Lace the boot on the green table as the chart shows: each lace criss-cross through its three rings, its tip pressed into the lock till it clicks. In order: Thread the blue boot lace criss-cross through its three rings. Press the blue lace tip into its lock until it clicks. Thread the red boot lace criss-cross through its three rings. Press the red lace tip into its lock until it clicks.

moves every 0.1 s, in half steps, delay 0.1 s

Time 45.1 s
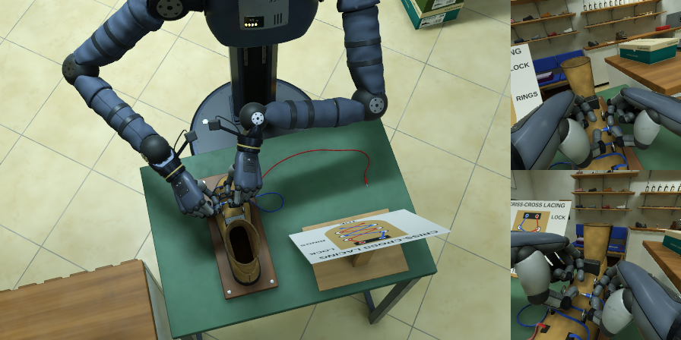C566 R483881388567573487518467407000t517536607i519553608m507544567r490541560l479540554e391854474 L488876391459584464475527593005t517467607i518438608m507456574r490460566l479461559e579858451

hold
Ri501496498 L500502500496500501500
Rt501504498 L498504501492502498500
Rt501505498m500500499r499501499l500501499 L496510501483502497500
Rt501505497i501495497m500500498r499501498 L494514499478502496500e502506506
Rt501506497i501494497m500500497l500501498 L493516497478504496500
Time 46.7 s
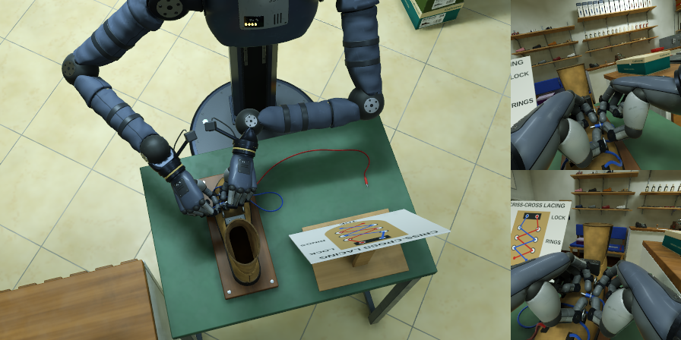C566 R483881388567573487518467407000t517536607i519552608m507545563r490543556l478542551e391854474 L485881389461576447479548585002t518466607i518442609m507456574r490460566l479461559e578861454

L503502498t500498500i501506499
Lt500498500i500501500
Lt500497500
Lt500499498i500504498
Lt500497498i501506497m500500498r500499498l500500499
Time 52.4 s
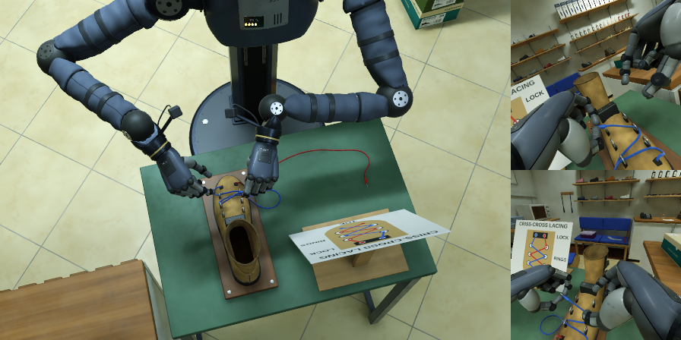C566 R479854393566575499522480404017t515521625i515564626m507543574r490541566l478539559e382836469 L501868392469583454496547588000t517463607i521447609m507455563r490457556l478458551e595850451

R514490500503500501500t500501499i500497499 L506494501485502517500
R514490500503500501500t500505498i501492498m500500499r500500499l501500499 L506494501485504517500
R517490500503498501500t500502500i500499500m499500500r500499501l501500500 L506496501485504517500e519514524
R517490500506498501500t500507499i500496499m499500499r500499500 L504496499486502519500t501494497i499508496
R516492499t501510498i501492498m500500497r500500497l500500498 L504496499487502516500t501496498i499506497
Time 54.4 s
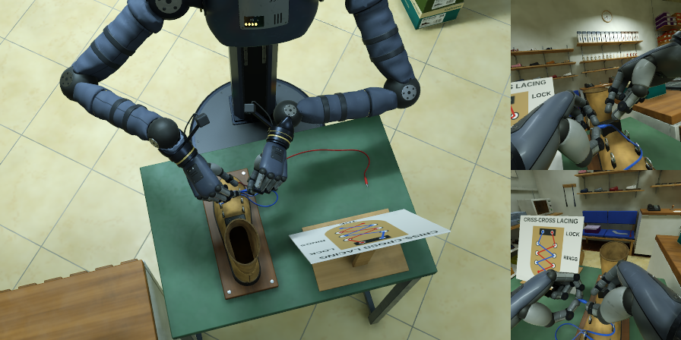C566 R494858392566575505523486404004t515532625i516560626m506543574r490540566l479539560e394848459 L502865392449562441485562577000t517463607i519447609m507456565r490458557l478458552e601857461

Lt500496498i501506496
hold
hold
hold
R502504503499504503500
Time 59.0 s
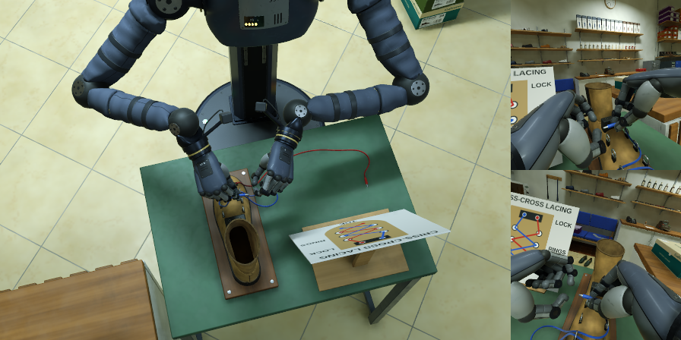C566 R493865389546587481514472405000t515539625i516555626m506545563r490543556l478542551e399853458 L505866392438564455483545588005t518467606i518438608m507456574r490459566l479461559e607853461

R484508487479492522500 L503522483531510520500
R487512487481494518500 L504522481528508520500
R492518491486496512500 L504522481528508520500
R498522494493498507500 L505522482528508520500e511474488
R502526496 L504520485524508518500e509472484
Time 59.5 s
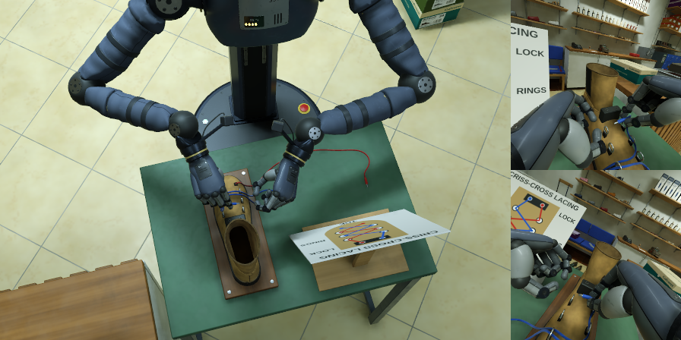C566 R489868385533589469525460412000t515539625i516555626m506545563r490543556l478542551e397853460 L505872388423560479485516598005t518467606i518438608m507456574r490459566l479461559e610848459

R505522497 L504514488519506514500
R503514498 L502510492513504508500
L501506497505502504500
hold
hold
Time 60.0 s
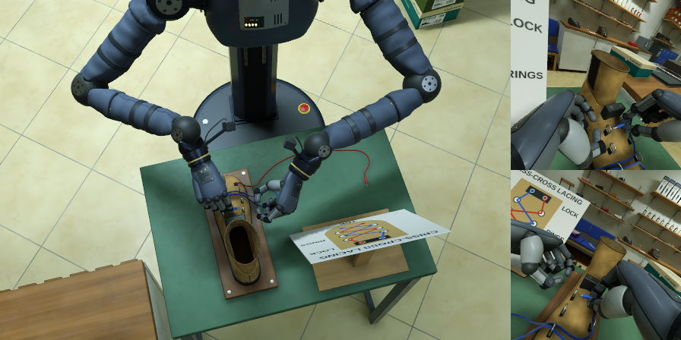C566 R490872385532589468526460412000t515539625i516555626m506545563r490543556l478542551e398855460 L505875386417555489488502599005t518467606i518438608m507456574r490459566l479461559e611845458

L500498500
hold
hold
R502500499497504499500
R504502499496506498500 L498500501
R508504502498506497500 L498502501496498501500
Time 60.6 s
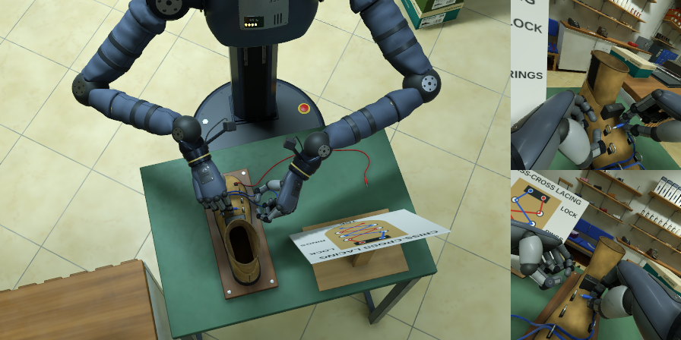C566 R490872385532589467524459412000t515539625i516555626m506545563r490543556l478542551e399855460 L505875386417555489488502599005t518467606i518438608m507456574r490459566l479461559e611845458

R512504504498508497500 L498502501493496500500
R517506503 L498502504492496498500
R518506502 L498500501492498498500
R517508500 L498504501493498500500
R516506502 L498502501493498500500
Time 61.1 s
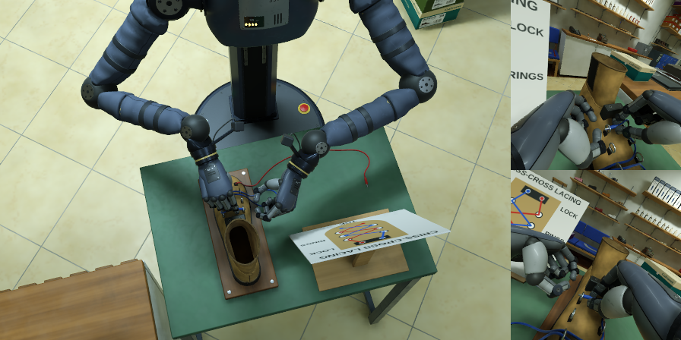C566 R494874385532588464520457412000t515539625i516555626m506545563r490543556l478542551e404861461 L505875386418554483486509599005t518467606i518438608m507456574r490459566l479461559e609851461

R511504502 L497502502494498499500
R508504502
R504504499
hold
R502504499 L500500500
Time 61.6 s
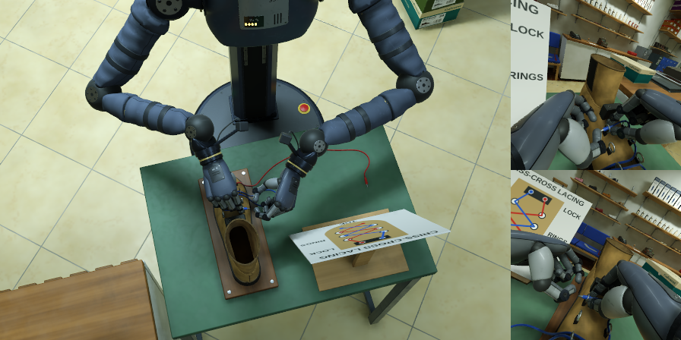C566 R496874385532588464520457412000t514539625i516555626m506545563r490543556l478542551e406862461 L505875386418554481485512598005t518467606i518438608m507456574r490459566l479461559e609852461

hold
hold
L497502499496496498500
L494504499493492497500
R502504499 L488506501489488498500
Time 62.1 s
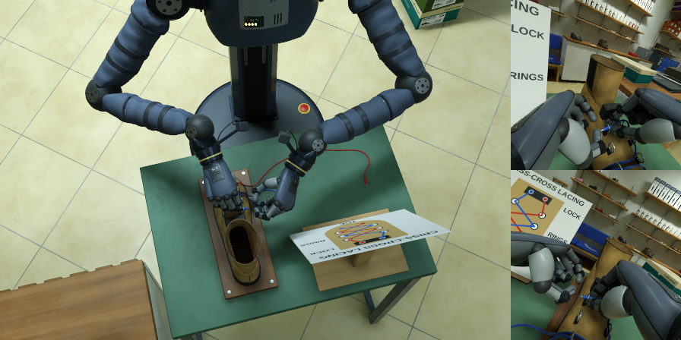C566 R496874385532588464520457412000t513539625i516555626m506545563r490543556l478542551e406862460 L504876386419555477482514597005t518467606i518438608m507456574r490459566l479461559e607855463

L486508500485486496500
L484510498484484494500
L485510496487486495500
L488510496492492498500
L489506495496496501500
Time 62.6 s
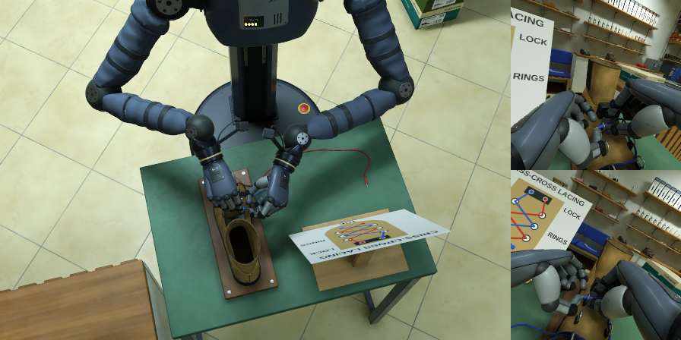C566 R496874385532588464520457412000t513539625i516555626m506545563r490543556l478542551e406862460 L500878385425554462472527592005t518467606i518438608m507456574r490459566l479461559e598865468

L492506496
hold
L499504498
Lt500496500i500504500
Li500505500
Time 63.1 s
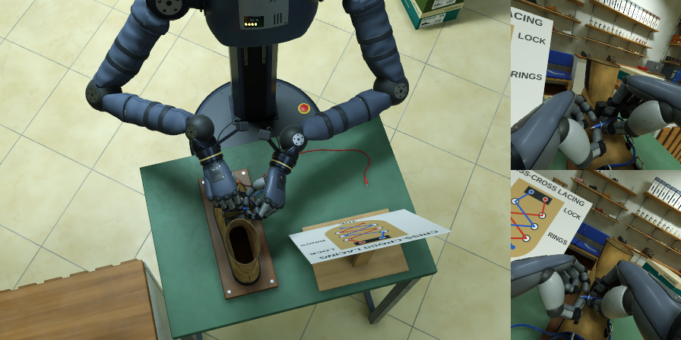C566 R496874385532588464520457412000t513539625i516555626m506545563r490543556l478542551e406862460 L499879385425553461471527592004t518466606i518439608m507456574r490459566l479461559e597867468

Lt500496500
Lt500502500i501505500
L501500497i501505500
Li501505500
Lt500499499i500501499
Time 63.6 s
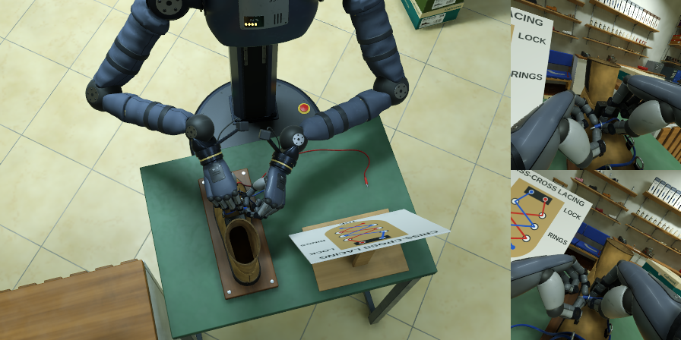C566 R496874385532588464520457412000t513539625i516555626m506545563r490543556l478542551e406862460 L499879385425553461471527592001t517467606i519446608m507456574r490459566l479461559e597867468

Lt500495498i500502498m500500499r500500498l500500499
Lt501493497i501505496m500500497r500500497l501500497
Li501505497
Lt501495498i501506497m500500497r500500497
Lm500500497r500500497l500500498
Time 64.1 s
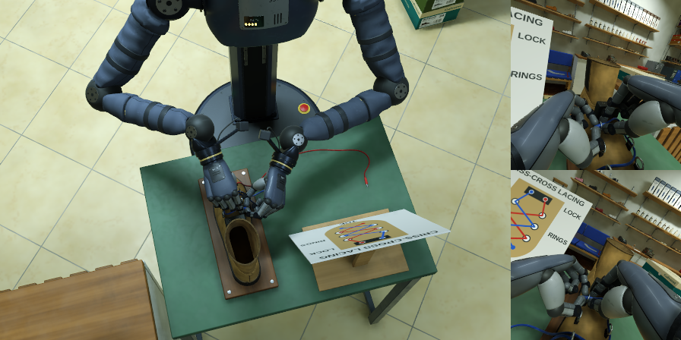C566 R496874385532588464520457412000t513539625i516555626m506545563r490543556l478542551e406862460 L499879384425554461471527592000t518464605i519446607m507456571r490460564l479461556e597867468

Lt500495498i501507497m500500497l500500498
Lt500494498m500500497r500500497l500499498
Li502507496m500500497r500500497l501499498
Li502508495m500500497l500499498
R500500500 Lt501494497m500500497r500499497l500499498
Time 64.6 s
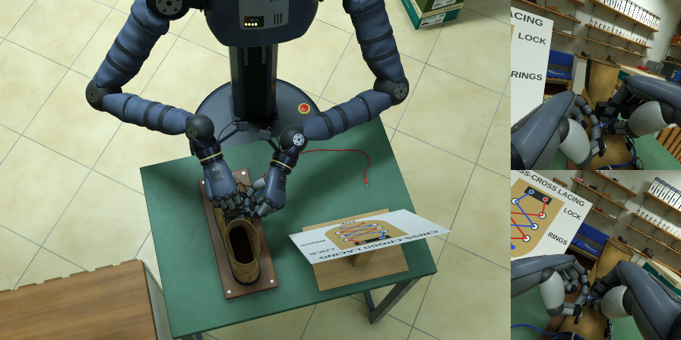C566 R496874385532588464520457412000t513539625i516554626m506545563r490543556l478542551e406862460 L499879384425554461471527592000t518463606i521447608m507456566r491460559l479460553e597867468

Lm500500497
hold
Lm500499498r499499499l500499499
R500500500
hold
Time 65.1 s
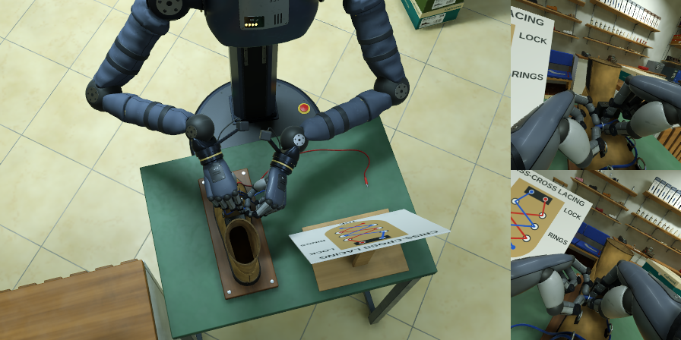C566 R496874386532588465520457412000t514539625i516554626m506545563r490543556l478542551e406862460 L500879384425554461471527592000t518463606i522447608m507455563r490458557l478458551e597867468

Lr500499499
hold
Ri502487496
Rt502508497i501492497m500499503r500499502l500499501
Rt501499499i500501499m500498507r500499504l501498506
Rt501495499i499510500m500500508r500498509 Lt502493496
Rt501496499i498513501m500500506r500499505
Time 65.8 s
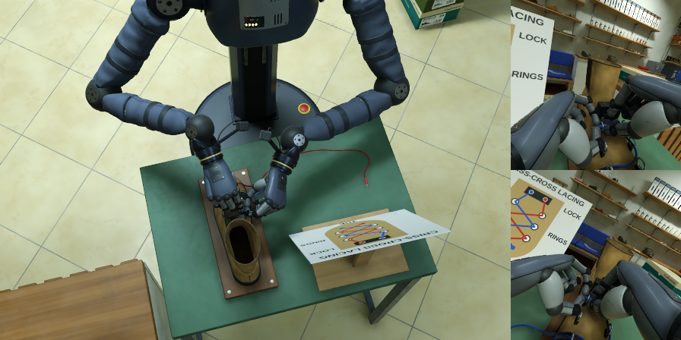C566 R496874385532588464519457412000t514536625i516553626m506544567r490542559l478540554e406862461 L500879384425553461471527592000t517463606i522447608m507455562r490457556l478458551e597867468

Rt501496499i499511498m500500506l500500502
Ri500502499r500500502l500500502
Rt500499500i500499499m500500502
R497498499r500500502
R497496499r500500502l500500501 L498500501
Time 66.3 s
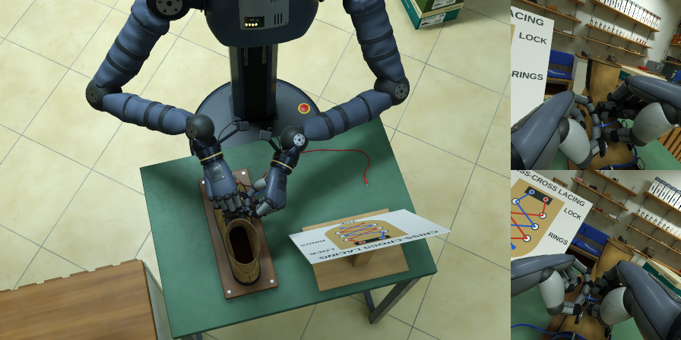C566 R496874386532588464520457412006t515532624i515562625m506544574r490541565l478540558e406862461 L500879384425553461471527592000t518463606i522447608m507455562r490457556l478458551e597867468

R497492502r500499501 L502502503
R493484507 L508504504
R491474511l501499501 L514504503
R491464511503500498500 L518504505499500498500t503493497
R492456510507498495500 L521502505499500496500
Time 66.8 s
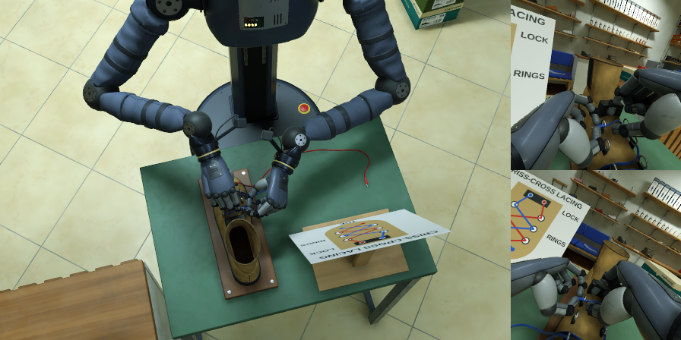C566 R494870387532588465519457412006t515532624i515561625m506544574r490540566l479539560e403860460 L501880385425554461472527592000t518463606i522447608m507455562r490457556l478458551e599867469

R490448510511496495500 L521500503502498489500
R489444512513496494500 L521498503504498485500
R486438519514496493500 L521496505505500479500
R487438523514494493500 L521494505505500479500
R489450520511494495500 L515494504503500483500e514474481
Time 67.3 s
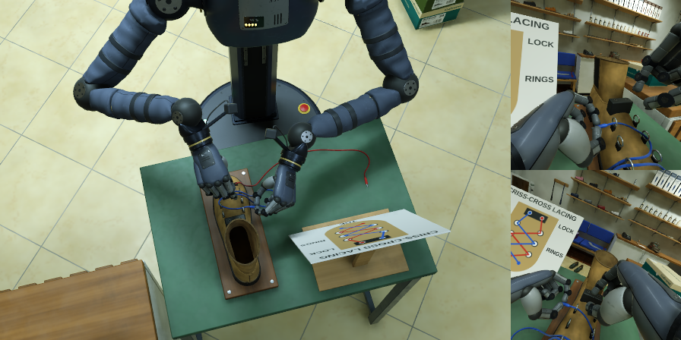C566 R492855391539589475520466408006t515532624i515561625m506544574r490540566l479539560e399851455 L508880386433564462475528592000t519464606i522447608m507455562r490457556l478458551e604861467

R492468513508496497500 L508496502502500489500e507482486
R495486506
R499496503502500499500
hold
R500500500 L501500502
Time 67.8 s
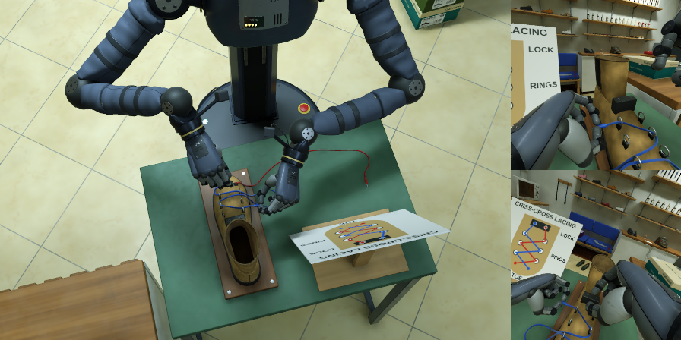C566 R490849394541589481521470407006t515532624i515561625m506544574r490540566l479539560e397848454 L509879387438569463476529593000t519464606i522447608m507455562r490457556l478458551e605859465

hold
Rt500495502i499507502
Rt500481503i499522503
Rt500466501i499536500
Rt500463497i500535496
Rt500473496i501523496
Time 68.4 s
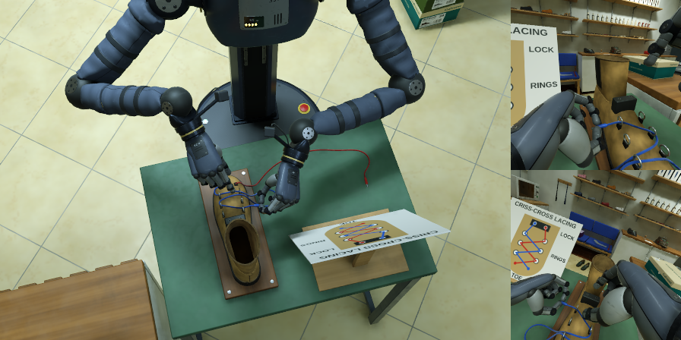C566 R490849394541589481521470407034t515514627i514583628m506544574r490540566l479539560e397848454 L509879387438569463476529593000t519464606i522447608m507455562r490457556l478458551e605859465

hold
hold
hold
hold
R504498499502500499500t501510502i500489502 L506496501501498494500
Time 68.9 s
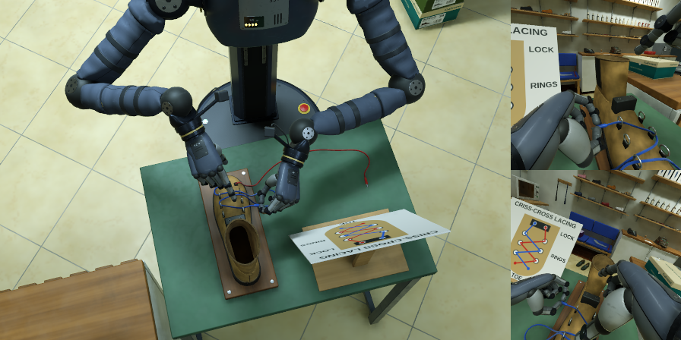C566 R490849394541589481521470407072t515488623i515606624m506544574r490540566l479539560e397848454 L509879387438569463476529593000t519464606i522447608m507455562r490457556l478458551e605859465

R509498499t501516501i500482499 L514490503504498488500
R516498499503498498500t500515499i499484497 L525482505505500479500
R521496498503498498500t500511494i500487488 L533476509505500472500
R523494499505498497500t500510487i501488484 L536470510507498468500e519450470
R526492499505498497500t501511484i502490487 L537464511509498467500e516444467
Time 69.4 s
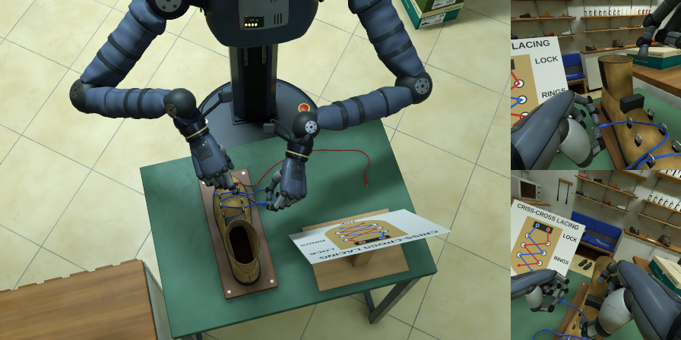C566 R495848394543589484522472406038t516509619i515580614m506544574r490540566l479539560e401850451 L517875388454581465481529594000t519464606i522447608m507455562r490457556l478458551e609850460

R525494498505498497500t501511488i502491494 L536456510509498467500
R525494498505498497500t501512494i501491499 L531454510507498468500
R523496499506498498500t501510498i501488500 L527448508507498468500
R523494499506498498500t501510499i501490500 L524446508507500471500
R525494498505498497500i500495500e519498482 L526448506506500477500e501448477
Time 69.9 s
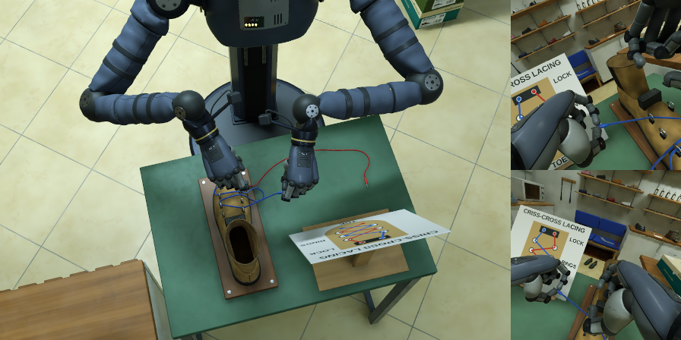C566 R501847393546588490523477405014t517525606i518564608m506544574r490540566l479539560e408851445 L526862391480593470487527595000t519464606i522447608m507455562r490457556l478458551e610837452

R525494498505498497500t500505500i500497500 L530452509505498482500
R525494498505498497500t500501501i500499500 L538454510504500488500
R525494498505498497500t500497499i501496498m500500499r500500499l500500499 L547458512
R526494499505498497500t500500499i500499500m500499500r500501500 L552460513
R526496499505498497500i500499499 L552462513
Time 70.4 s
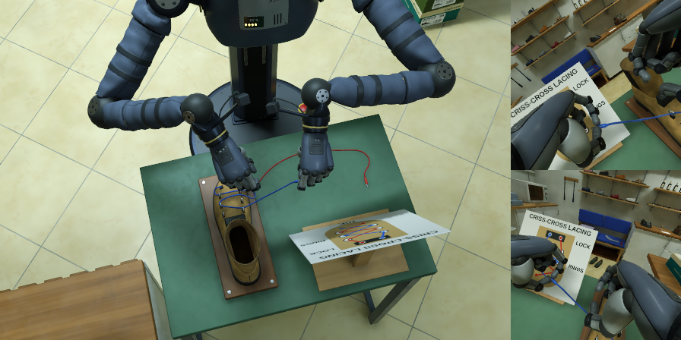C566 R508845393549587495524481405009t517528606i518560607m506544574r490540565l479539559e414851441 L538850394489596473490526596000t519464606i522447608m507455562r490457556l478458551e617828454

R525496498505498497500t500505499i500497499m500500498r500500499l500500499 L551464514
R525494498505500497500t500501500i500500501m500501500r500500501l500500501 L551464514e542472534
R525494498506500498500t500502500i500498500m500500499r500500499l501500500 L549464512e537472533
R523496499506498498500t500501501i500502501m500500502r500500501l500500501 L547466512t502492496i498508495e534474532
R521500498503498498500 L541470511
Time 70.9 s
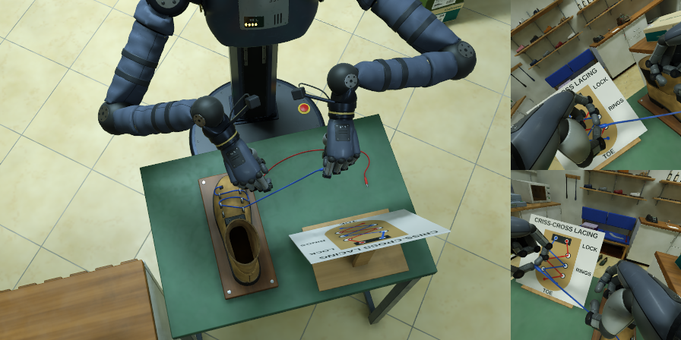C566 R515844392551586500525485404004t517532606i518560607m506543573r490540565l479539559e420851437 L551841397489596473490526596000t519464606i521447608m507455562r490457556l478458551e628821463

R517504496 L532476507497500502500
R513510498 L509492503490500507500i501506496
R511514498502500499500 L489510498486502512500
R509516496 L470528491481502518500
R509516496 L455538487477502523500
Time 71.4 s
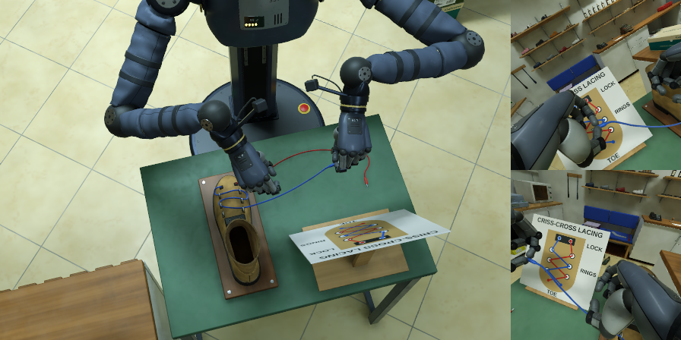C566 R519847391552586501525486404005t517533606i518561608m506543574r490540566l478539560e423853437 L552840397480591463488535593000t520464606i519447608m507455562r490457556l478458551e632824468

R511516498 L448542487474504525500
R511514498 L448542487472504524500
R511514498 L449544486472504524500
R509514499 L449542486474504525500e470572516
R508514497 L449540486475504524500e467570515
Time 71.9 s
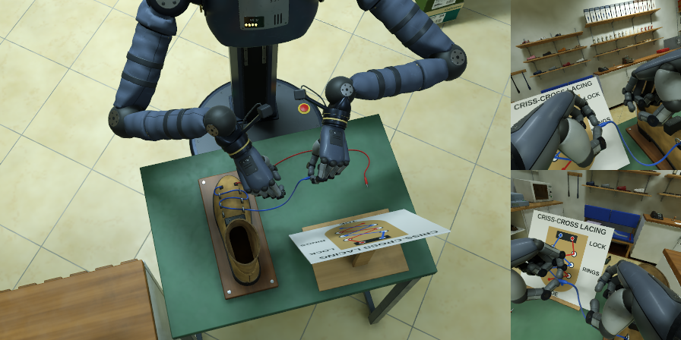C566 R522851391552586501525486404005t517533606i518561608m506543574r490540566l478539560e425855437 L537851392460573445481552583000t520463606i519447608m507455562r490457556l478458551e625843471

R508514497 L453538488476504521500e464568518
R507512500 L464530490481502515500e470554516
R504506499 L478518493488500511500e479536512
R503502501 L489508498492500506500e490518507
Le498506504
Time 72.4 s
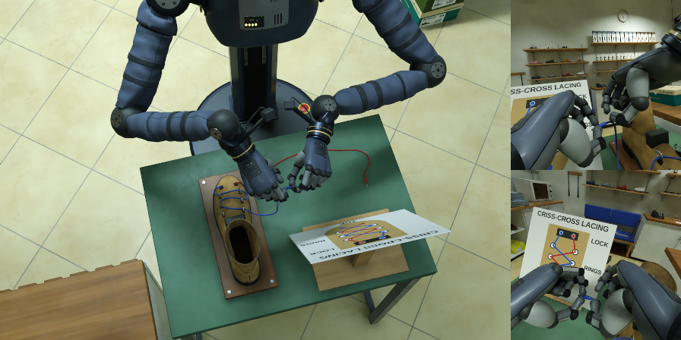C566 R523853390552586501525486404005t517533606i518561608m506543574r490540566l478539560e426856438 L528857390450558436475561575000t520464606i519447608m507455562r490457556l478458551e618855475

hold
hold
Lt500492495i502507496
hold
hold
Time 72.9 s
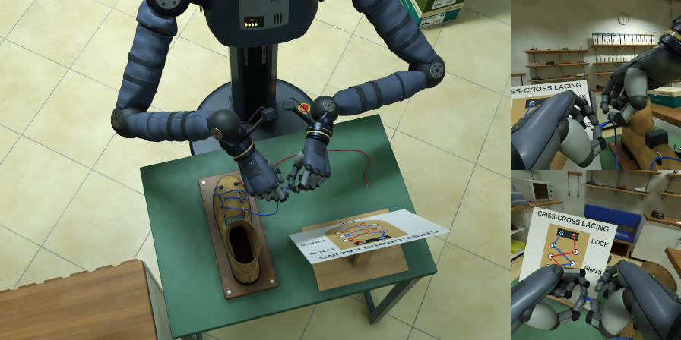C566 R523853390552586501525486404005t517533606i518561608m506543574r490540566l478539560e426856438 L528857390450558436475562575000t520463606i521447608m507455562r490457556l478458551e618855475

hold
Li499508495
hold
hold
hold
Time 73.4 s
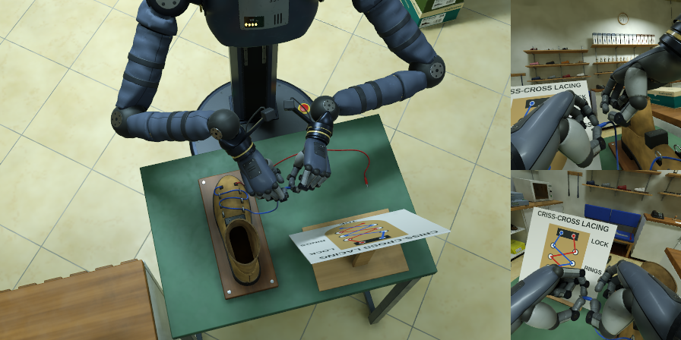C566 R523853390552586501525486404005t517533606i518561608m506543574r490540566l478539560e426856438 L528857390450558436475562575000t519464606i519447608m507455562r490457556l478458551e618855475

hold
hold
hold
hold
hold
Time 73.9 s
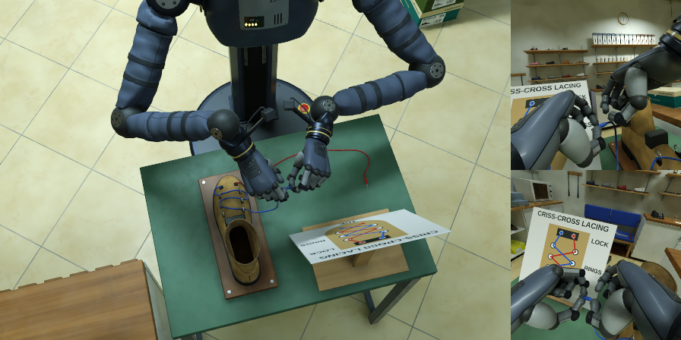C566 R523853390552586501525486404005t517533606i518561608m506543574r490540566l478539560e426856438 L528857390450558436475562575000t519463606i519447608m507455562r490457556l478458551e618855475

hold
Lt500493496
hold
hold
hold
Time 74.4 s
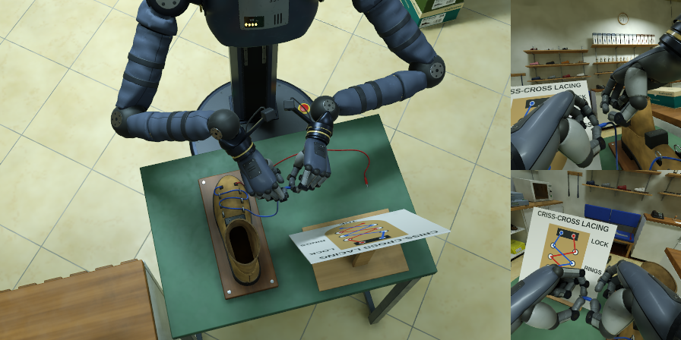C566 R523853390552586501525486404005t517533606i518561608m506543574r490540566l478539560e426856438 L528857390450558436475562575000t519463606i519447608m507455562r490457556l478458551e618855475

hold
hold
hold
R502502499499502503500
R503502501497506507500
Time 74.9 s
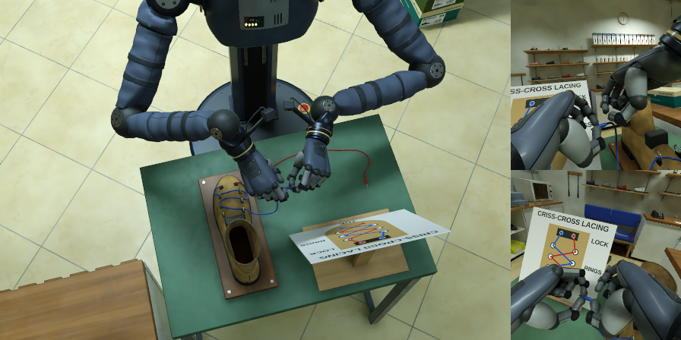C566 R523854390551586501525486404005t517533606i518561608m506543574r490540566l478539560e426856438 L528857390450558436475562575000t519463606i519447608m507455562r490457556l478458551e618855475

R507506503496512512500
R508510504497516517500
R508510504498518516500
R508510502497516514500
R507510500498510511500 L500500500
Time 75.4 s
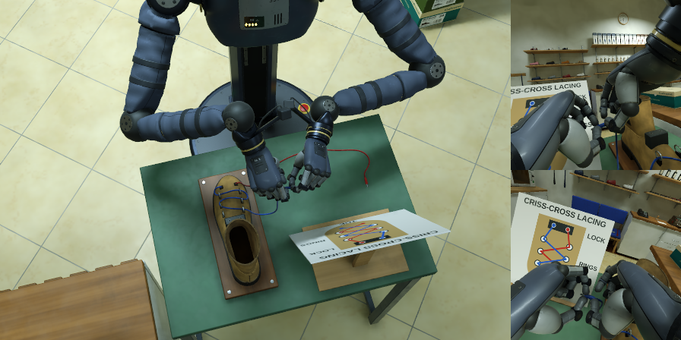C566 R525856391539592492513486402005t517533606i518561608m506543574r490540566l478539560e434856435 L528857390450558436475562575000t519463606i519447608m507455562r490457556l478458551e618855475

R506510501499506506500 Lt499493497
R503508501
R501508502
R500504500
hold
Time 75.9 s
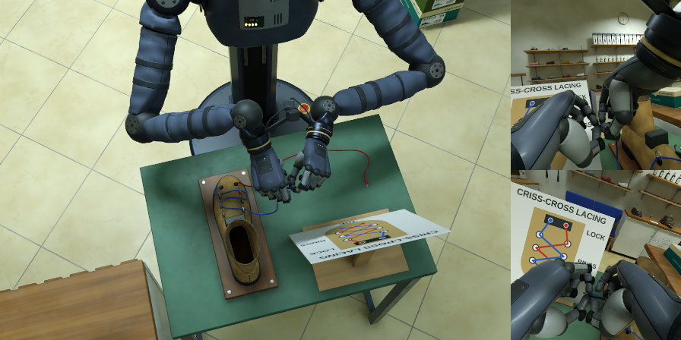C566 R526858391537592491511486402005t517533606i518561608m506543574r490540566l478539560e435856434 L528857390450558436475562575000t518464606i519447608m507455562r490457556l478458551e618855475

hold
Rt500504500i500496500
Rt500505500i500495500
Ri500495500
Ri501495500
Rt500497500i501495500
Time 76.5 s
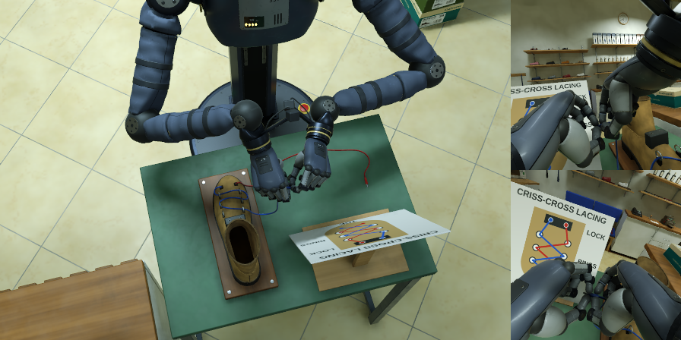C566 R526858391537592491511486402000t517537607i519556608m506543574r490540566l478539560e435856434 L528857390450558436475562575000t518464606i519447608m507455562r490457556l478458551e618855475

Ri500499500
Rt501503497i501496497m500500499r500500499l501500499
Rt501510495i501492494m500500497r500500497l501500497
Rt502513493i503488492
Rt502513494i503488493m500500497r500500497l501500497
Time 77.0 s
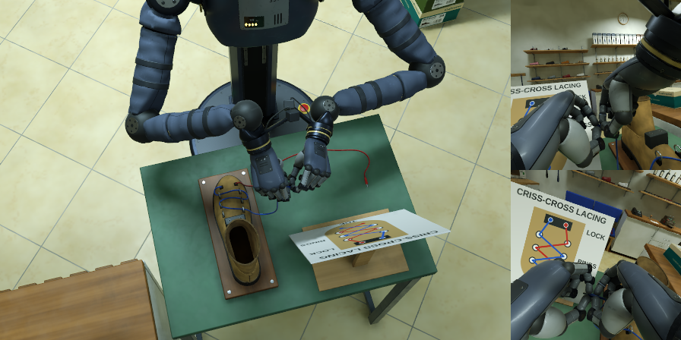C566 R526858390537592491511486402000t518537605i519553607m506544572r490540564l479539557e435856434 L528857390450558436475562575000t518464606i519447608m507455562r490457556l478458551e618855475

Rm500500497r500500497l501501497
Rm500500497
Rt502513493i503487492m500500497r500500497l500500498
Rm500500497r500500497l500500498
hold
Rt502514492i503486491m500500497r500501497l500501498 Lt499495497i501506496
